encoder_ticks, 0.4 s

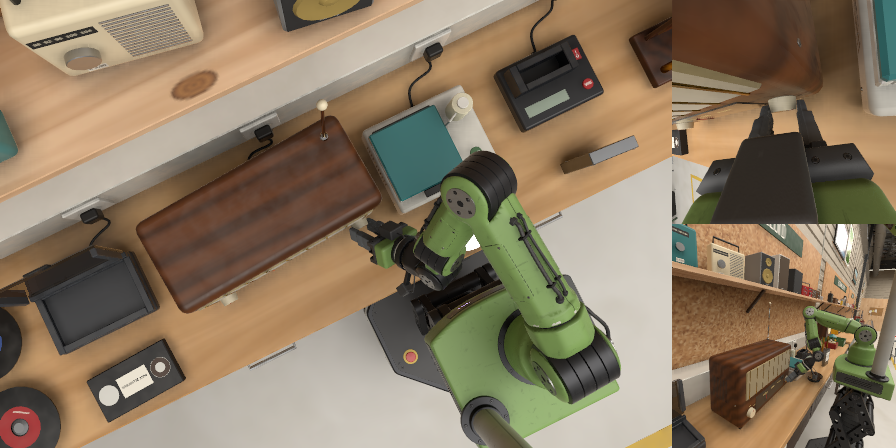R joints -3 71 28 138 14 -66 18, 357 190 61, 56 38 -73, 7 -90 -42, 36. Torso joints 351. Camera 348 268 1289, 4 -3 -100, -44 -90 1
2010,2859,2361,3620,2205,1293,2253,36,351

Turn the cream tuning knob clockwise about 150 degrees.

2119,2905,2420,3616,2121,1300,2079,52,351
